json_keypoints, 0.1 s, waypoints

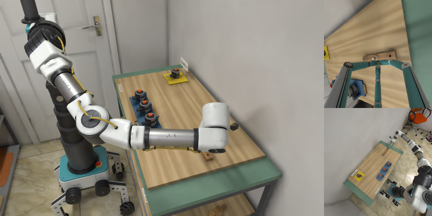R 565 -509 107, 19 50 -85, -64 -59 -49, 6, tips 0 -9 199, 9 5 199, -7 4 199. Base. Camera 210 -1129 782, 22 78 -59, 95 -30 -3
{"arm": {"points": [541.9, -568.5, 208.2, 573.0, -501.4, 112.9, 556.6, -516.4, 100.4], "thumb": [0.0, -8.6, 198.7], "index": [9.0, 5.2, 199.1], "middle": [-7.4, 4.2, 199.0]}, "base": [0.0, 0.0, 0.000]}

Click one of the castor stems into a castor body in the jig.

{"arm": {"points": [495.5, -565.4, 206.3, 542.7, -477.4, 138.8, 530.6, -486.3, 122.3], "thumb": [0.0, 3.7, 193.9], "index": [-7.3, -4.5, 192.0], "middle": [8.6, -5.5, 191.5]}, "base": [0.0, -0.3, 0.000]}
